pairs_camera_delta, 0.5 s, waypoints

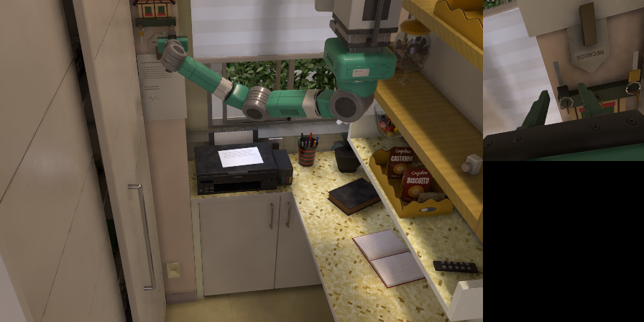R -271 -493 1936, -13 -57 81, -99 7 -11, 50. Base. Camera 2374, 1 -82 -58

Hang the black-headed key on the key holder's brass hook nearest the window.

position x=+9 y=+38 z=-54 rotation rx=-0.2 ry=-0.1 rz=+0.1 | base forward=+0 left=+0 turn_left=+0.0
